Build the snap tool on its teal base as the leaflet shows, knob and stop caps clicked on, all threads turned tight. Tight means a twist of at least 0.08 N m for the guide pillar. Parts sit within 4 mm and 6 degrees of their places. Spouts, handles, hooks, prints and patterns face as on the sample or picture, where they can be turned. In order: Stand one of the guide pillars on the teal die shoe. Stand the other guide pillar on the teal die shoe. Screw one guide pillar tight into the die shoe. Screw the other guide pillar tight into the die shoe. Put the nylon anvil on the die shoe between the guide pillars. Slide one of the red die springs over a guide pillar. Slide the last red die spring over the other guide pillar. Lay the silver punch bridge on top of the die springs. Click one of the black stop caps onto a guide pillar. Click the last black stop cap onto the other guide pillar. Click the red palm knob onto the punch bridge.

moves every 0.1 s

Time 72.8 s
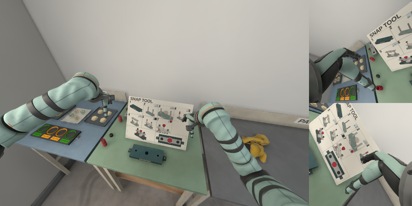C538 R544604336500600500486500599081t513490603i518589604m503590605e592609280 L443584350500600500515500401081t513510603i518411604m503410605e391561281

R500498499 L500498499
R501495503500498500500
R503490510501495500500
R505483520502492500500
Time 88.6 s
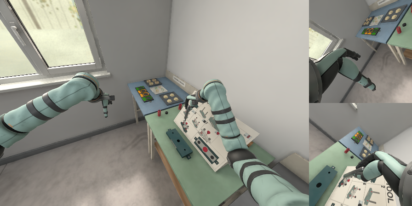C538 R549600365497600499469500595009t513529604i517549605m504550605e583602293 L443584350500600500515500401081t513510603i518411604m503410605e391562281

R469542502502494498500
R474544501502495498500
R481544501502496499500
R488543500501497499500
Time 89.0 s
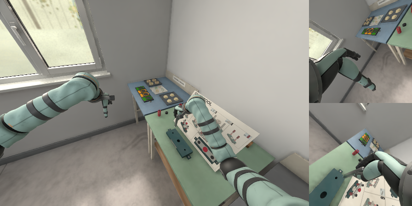C538 R537620367500600502461498592009t513529604i517549605m504550605e577610287 L443584350500600500515500401081t513510603i518411604m503410605e391562281

R494533499501498499500
R498522499e496508492
R500512499
R501504499i500493498m500495498
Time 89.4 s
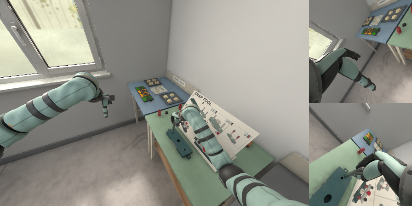C538 R535631367501600502459498591009t513529604i517549605m504550605e575614283 L443584350500600500515500401081t513510603i518411604m503410605e391562281

R501500499
hold
hold
hold
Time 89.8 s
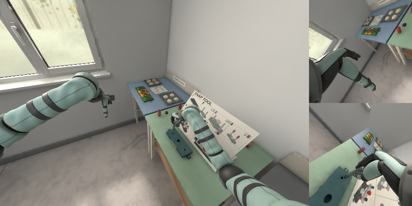C538 R535632367501600502460498591009t513529604i518549605m504550605e575614283 L443584350500600500515500401081t513510603i518411604m503410605e391561281

R500498499500499500500
hold
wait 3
R501498498
hold
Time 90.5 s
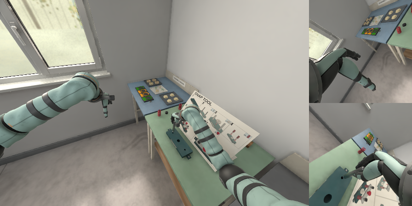C538 R535632367501600502459498591009t513529604i518549605m504550605e576614283 L443584350500600500515500401081t513510603i518411604m503410605e391562281

hold
hold
R500501499
R500504499501500500500
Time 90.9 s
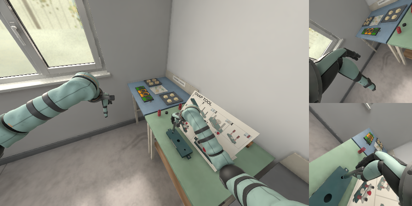C538 R536632367501600502459498591009t513529604i518549605m504550605e576614283 L443584350500600500515500401081t513510603i518411604m503410605e391562281

R501504498
R500503498501500501500
R500501499
R500500499
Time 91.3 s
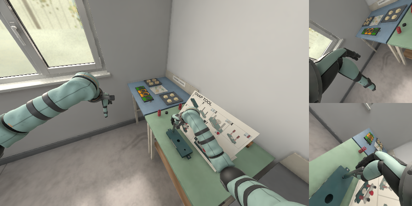C538 R536635367500600503459497591009t513529604i518549605m504550605e576615282 L443584350500600500515500401081t513510603i518411604m503410605e391562281

hold
hold
hold
hold
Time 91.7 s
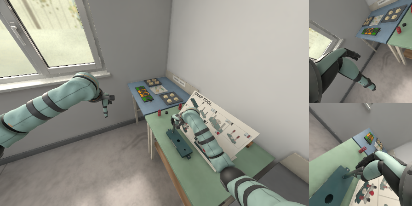C538 R536635367500600503459497591009t513529604i518549605m504550605e576615282 L443584350500600500515500401081t513510603i518411604m503410605e391562281

hold
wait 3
R500499499
hold
R501499499
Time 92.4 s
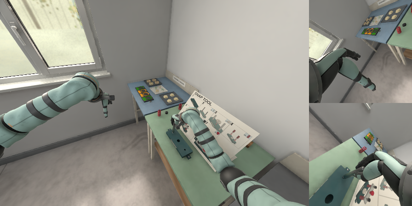C538 R536635367500600503459497591009t513529604i518549605m504550605e576615281 L443584350500600500515500401081t513510603i518411604m503410605e391562281

R501499499
hold
R500499499
R499499499
hold
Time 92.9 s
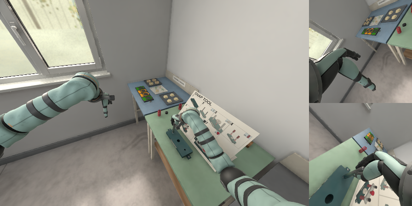C538 R536636367500600503459497591009t513529604i518549605m504550605e576615281 L443584350500600500515500401081t513510603i518411604m503410605e391562281

R501498498
R501499498
R500500499
R500500499
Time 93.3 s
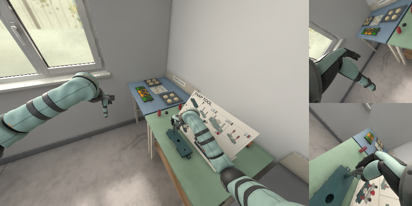C538 R536636367500600503459497591009t513529604i518549605m504550605e576615281 L443584350500600500515500401081t513510603i518411604m503410605e391562281

R500500499
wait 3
R500498499t500505499i500496499m500497499
Rt500499500i500499500m500499500
Ri500501500m500501500
Rt500499500i500502500m500502500
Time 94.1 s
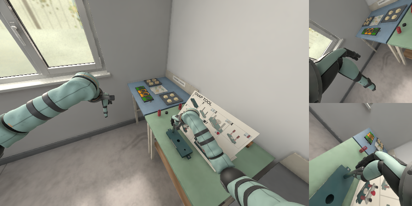C538 R536637367500600503459497591012t513527604i518551606m503551605e576615281 L443584350500600500515500401081t513510603i518411604m503410605e391562281

Rt500498500i500502500m500503500
Rt500498500i500503500m500503500
Rt500494500i500506500m500505500
Rt500495500
Rm500503500
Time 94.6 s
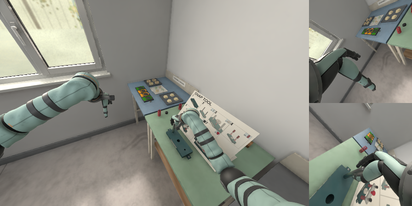C538 R536637367500600503459497591022t513522604i518556606m503557605e576615281 L443584350500600500515500401081t513510603i518411604m503410605e391562281

hold
Ri499501500
hold
R500494499
R500486499
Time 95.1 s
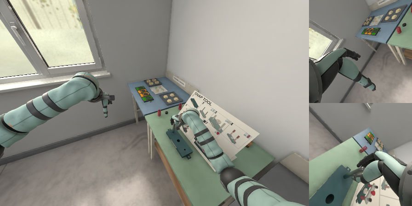C538 R536636367500600503459497591024t513521604i517558606m503558605e576615281 L443584350500600500515500401081t513510603i518411604m503410605e391562281

R502478499
R505474499500501500500
R514471499499502499500t500497500i500503500m500503500
R527467499498501499500
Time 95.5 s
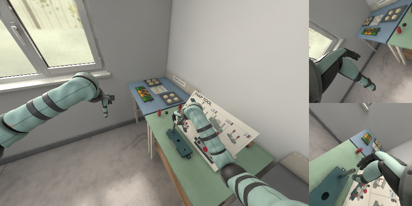C538 R539626367500600503460497592026t513520604i517559606m503559605e578612284 L443584350500600500515500401081t513510603i518411604m503410605e391562281

R537466500497500499500
R541467500496500499500
R543468499497501499500
R544469498498501499500e520482507
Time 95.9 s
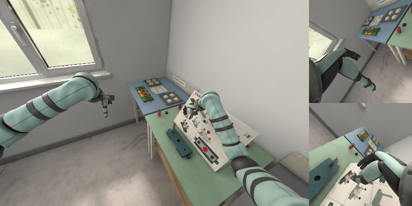C538 R556612367502600499461502592030t513518604i517561606m503561605e587605288 L443584350500600500515500401081t513510603i518411604m503410605e391562281

R544470498498501498500e520482505
R543470498e521480504
R544470497500502499500e521481501
R545471496501504499500e521483498
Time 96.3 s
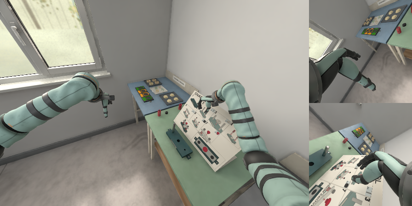C538 R576599366503600497462504593030t513518604i517561606m503561605e597597289 L443584350500600500515500401081t513510603i518411604m503410605e391562281

R545473494503506499500e520487494
R546476492506509500500e519492490
R548483492507511500500e516498486
R550493492507512499500e512504484
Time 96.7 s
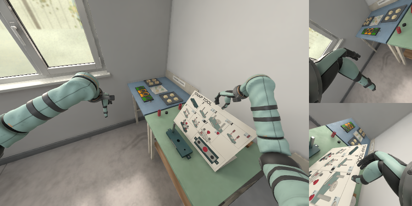C538 R597589363503600504474497597030t513518604i517561606m503561605e606593284 L443584350500600500514500401081t513510603i518411604m503410605e390562281

R550502493506512499500e508507484
R549511495504512500500e505508486
R548518497501510500500e504506489
R546523499499508500500e503503493
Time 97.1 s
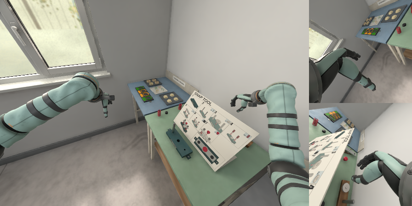C538 R619594362503599510491491599030t513518604i517561606m503561605e609596278 L443584350500600500515500401081t513510603i518411604m503410605e390562281

R545526500498508500500
R543528500498507501500
R541530500497506501500
R539533501496506501500
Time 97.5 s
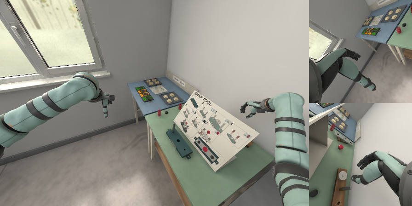C538 R639606362502600505501494600030t513518604i517561606m503561605e611594277 L443584350500600500515500401081t513510603i518411604m503410605e390562281

R535535501496506501500
R529537501497505500500
R520533500498504500500
R509525500
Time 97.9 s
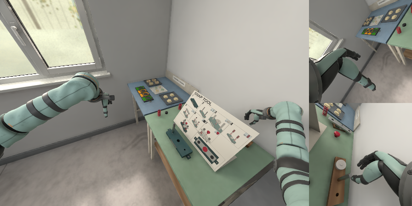C538 R652622362499600501509499600030t513518604i517561606m503561605e611590280 L443584350500600500515500401081t513510603i518411604m503410605e390562281

R502516499500502499500
R499508499500501499500
R499502499
hold
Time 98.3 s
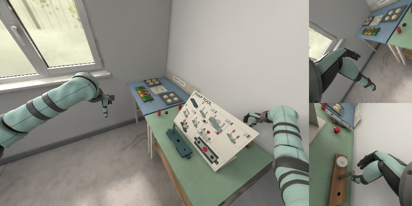C538 R653627362500600500510500599030t513518604i517561606m503561605e611591280 L443584350500600500515500401081t513510603i518411604m503410605e390562281

R499498499
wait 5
R498498498
hold
hold
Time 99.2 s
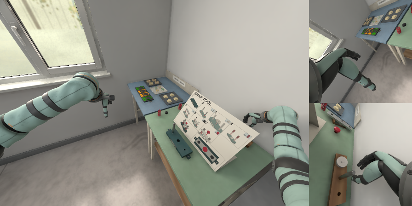C538 R653628362500600500510500599030t513518604i517561606m503561605e611591280 L443584350500600500515500401081t513510603i518411604m503410605e390562281

hold
R498505499
R497512498
R498515498
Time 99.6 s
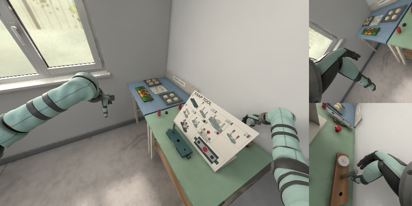C538 R653632362500600500510500599030t513518604i517561606m503561605e610592279 L443584350500600500515500401081t513510603i518411604m503410605e390562281

R498516499
R498513499
R499509498
R499504498
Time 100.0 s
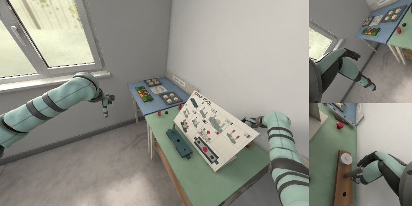C538 R652638362500600500510500599030t513518604i517561606m503561605e609593280 L443584350500600500515500401081t513510603i518411604m503410605e390562281

hold
R499498499
Rt500503500i500496500m500497500
Rt500509500i500491500m500492500
Rt500512500i500488500m500488500
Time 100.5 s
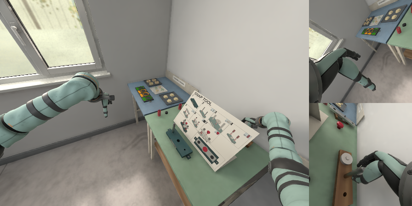C538 R652638362500600500510500599024t513521604i517557606m503558605e609593280 L443584350500600500515500401081t513510603i518411604m503410605e390562281

Rt500504499i500497499m500499499
Rt500499500i500497500m500498500
Rt500499500m500498500
Rt501504499i500495499
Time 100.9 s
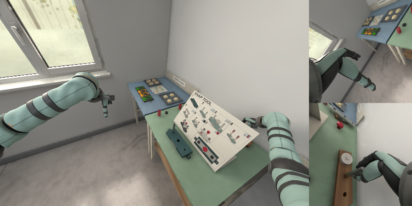C538 R652638362500600500510500599014t512525604i517552606m503552605e609593280 L443584350500600500515500401081t513510603i518411604m503410605e390562281

Rt501510498i500493498m500496499
Rt501511497i500493497
hold
Ri499493497m500496498
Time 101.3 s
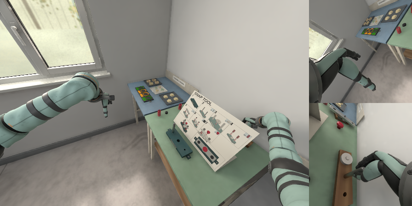C538 R652638362500600500510500599009t513528604i518549605m503550605e609593280 L443584350500600500515500401081t513510603i518411604m503410605e390562281

Ri499493498
Rt501509497
Rt501510497
hold
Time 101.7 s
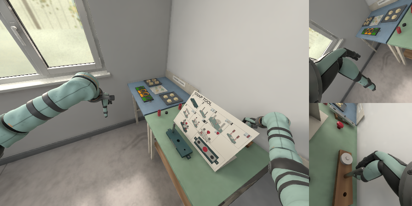C538 R652638362500600500510500599009t513528604i517549605m503550605e609593280 L443584350500600500515500401081t513510603i518411604m503410605e390562281

R499496498i500492497
R499490498
R498482498
R495476495499498500500
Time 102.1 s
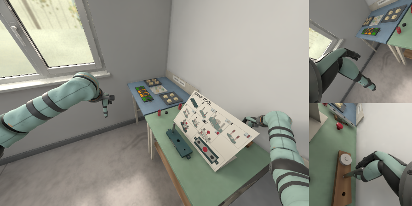C538 R652635362500600500510500599009t513528604i518549605m503550605e609593279 L443584350500600500515500401081t513510603i518411604m503410605e390562281

R491473489499495501500
R483473480499492501500
R475475472499490501500
R471474469500489501500e501517477
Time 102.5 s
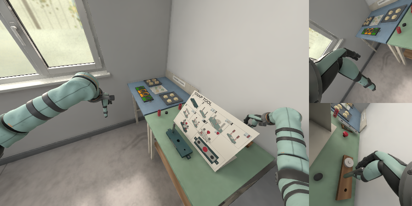C538 R645624354500600499500501600009t513528604i518549605m503550605e611598271 L443584350500600500515500401081t513510603i518411604m503410605e390562281

R471473470500489500500
R472476471500491500500
R475481473501493500500
R481486479
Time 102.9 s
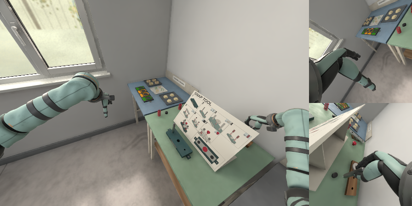C538 R634615342501600500486500599009t513528604i518549605m503550605e612603260 L443584350500600500515500401081t513510603i518411604m503410605e390562281

R488491486500498501500
R494495492
hold
hold
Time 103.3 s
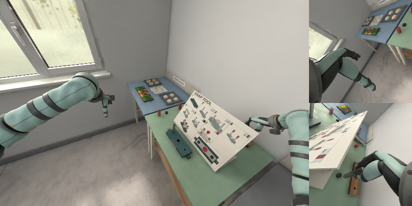C538 R631613339500600500485500599009t513528604i518549605m503550605e613604257 L443584350500600500515500401081t513510603i518411604m503410605e390562281

hold
B502502495
B507506486
B512511476
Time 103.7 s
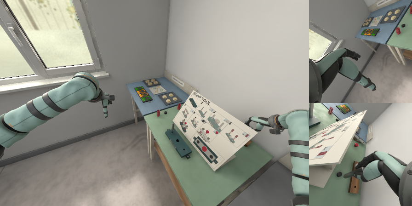C537 R630613339500600500485500599009t513528604i518549605m503550605e612604258 L443584350500600500515500401081t513510603i518411604m503410605e389562282

B517516467
B521519458
B526522449
B530525442
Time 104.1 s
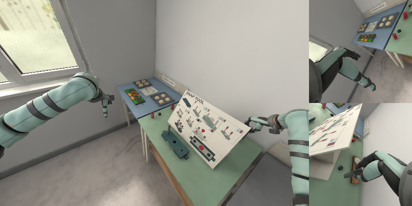C537 R630613339500600500485500599009t513528604i518549605m503550605e613604258 L443584350500600500515500401081t513510603i518411604m503410605e390562282

B532528436
B535530430
B538532426
B539533424
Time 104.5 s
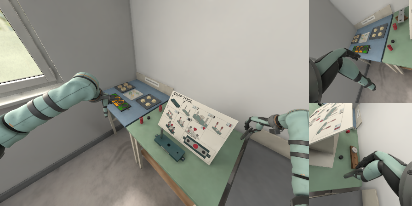C537 R630613339500600500485500599009t513528604i518549605m503550605e613604258 L443584350500600500515500401081t513510603i518411604m503410605e390562282

B540533422
B540533422
B540533423
B538532425
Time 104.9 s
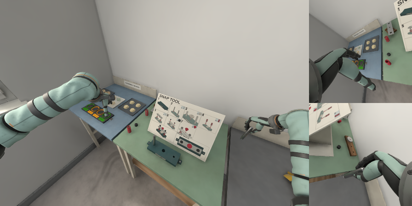C538 R631613339500600500485500599009t513528604i518549605m503550605e613604257 L443584350500600500515500401081t513510603i518411604m503410605e391562282

B536531429
B534529434
R500498498 B531526440
B527523447
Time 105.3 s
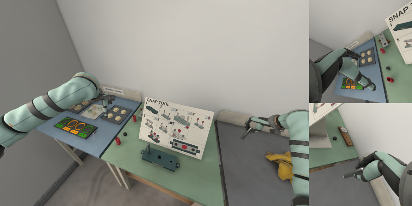C538 R631613339500600500485500599009t513528604i518549605m503550605e614604257 L443584350500600500515500401081t513510603i518411604m503410605e391562281

B523520454
B518516463
B513512472
B509508482
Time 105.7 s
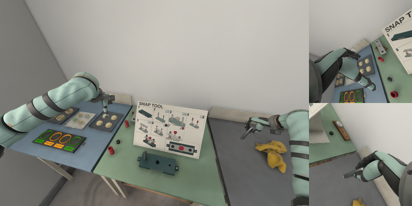C538 R631613338500600500485500599009t513528604i518549605m503550605e614604256 L443585349500600500514500401081t513510603i518411604m503410605e391561280

B504504492
Rt501511497i499493498
hold
hold
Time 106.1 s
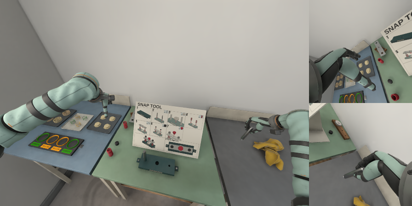C538 R631613338500600500485500599009t513528604i518549605m503550605e613604257 L443584350500600500515500401081t513510603i518411604m503410605e390562281

hold
hold
hold
hold
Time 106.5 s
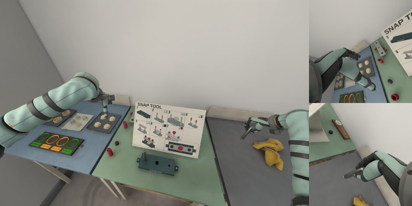C538 R630613339500600500485500599009t513528604i517549605m503550605e613604257 L443584350500600500515500401081t513510603i518411604m503410605e390562281

hold
R489499496500496500500
R477501493501492500500
R465502489501488500500
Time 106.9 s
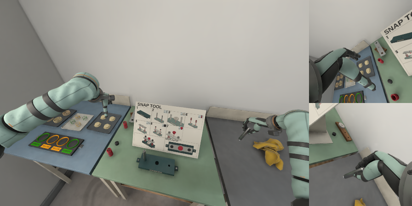C538 R626614338500600501479499598009t512528604i517549605m503550605e612605255 L443584350500600500515500401081t513510603i518411604m503410605e390562281

R454503487501485500500e492512490
R449505486501483501500e490513491
R447506485500481501500e491511492
R448506485500481501500e491509494
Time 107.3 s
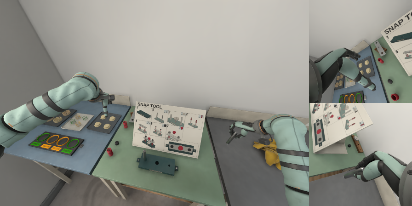C538 R605616332500600502455498589009t512528604i517549605m503550605e609610250 L443584350500600500515500401081t513510603i518411604m503410605e391562281

R448506485500481501500e491508496
R448506485499481500500e491507498
R447506486499481500500e491507501
R447506486499482501500e491507504
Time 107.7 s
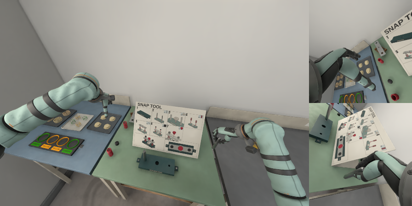C538 R582620327500600502432499573009t512528604i517549605m503550605e605614249 L443585350500600500515500401081t513510603i518411604m503410605e390562281

R447506485499482501500e490507506
R447505485499482500500e488507508
R447504486500483500500e486507511
R447503486500484501500e484507512
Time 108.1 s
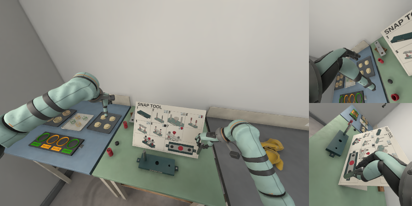C538 R562623321500600501417500555009t512528604i517549605m503550605e600617252 L443584350500600500515500401081t513510603i518411604m503410605e391562281

R447503485500484501500e482507514
R447503486500484501500e479508515
R448504486500484501500e476508516
R451507487500484501500e475508514
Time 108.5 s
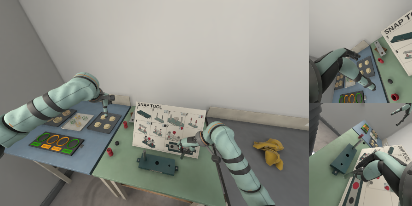C538 R536626315500600501405499531009t512528604i517549605m503550605e591621258 L443584350500600500515500401081t513510603i518411604m503410605e391562281

R457509488500485501500e475508511
R471509491500488501500e480506505
R485508495500492501500
R494506498500496500500
